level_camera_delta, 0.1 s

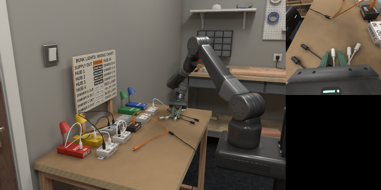R 200 551 1464, -23 66 -72, -95 0 30, 27. Base. Camera 567, 0 27 96, 100 1 0

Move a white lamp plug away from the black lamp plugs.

R500500500500501500473 B500500500
